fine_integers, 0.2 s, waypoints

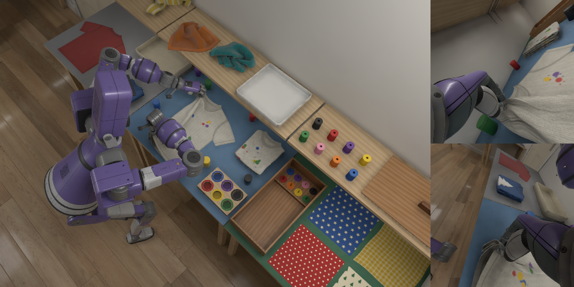R 293 158 795, -5 -22 -97, 0 98 -22, 0, tips 16 43 122, 19 58 126, 4 57 125, -12 52 122. L 601 282 796, 40 -1 -92, -82 45 -36, 0, tips 15 -45 121, 19 -59 125, 4 -58 124, -13 -55 122. Base. Camera 230 -779 2353, 19 43 -88, 92 -39 1
29276,15773,79535,-30,-30757,3398,0,1586,4281,12221,1873,5823,12554,408,5703,12520,-1241,5161,12198,60082,28224,79573,-14606,23657,-3183,0,1509,-4492,12132,1913,-5864,12465,374,-5755,12407,-1263,-5485,12196,0,0,0

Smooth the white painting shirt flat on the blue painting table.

28650,17284,77553,458,-30897,4195,0,1856,6734,10981,1967,3936,11735,460,4748,12048,-1241,5147,12199,59531,29776,77486,-14468,23721,-3728,0,1886,-6693,10977,1975,-4182,11784,435,-5153,12137,-1264,-5532,12199,-1,1,0
